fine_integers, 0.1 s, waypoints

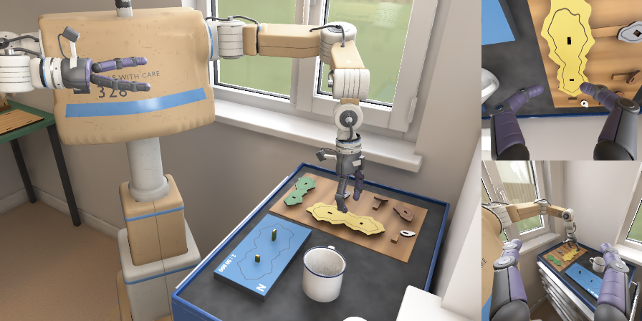R 280 -5 429, 12 99 -7, 99 -12 -8, 126, tips 0 -74 146, 0 74 147. L 429 452 80, 18 6 -98, -52 85 -4, 56, tips 0 36 136, 0 -36 137. Base. Camera 1065 -91 649, -82 31 -49, 36 93 0
27991,-546,42854,-13881,-11340,-11993,12610,0,-7438,14612,0,7362,14674,42869,45247,7995,-8090,28335,168,5590,0,3645,13632,0,-3605,13653,0,0,0

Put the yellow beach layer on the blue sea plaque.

27945,-623,42913,-13873,-11340,-11989,12610,0,-7436,14613,0,7361,14675,41504,46534,5526,-8522,30076,58,5639,0,3713,13721,0,-3685,13693,53,39,-8
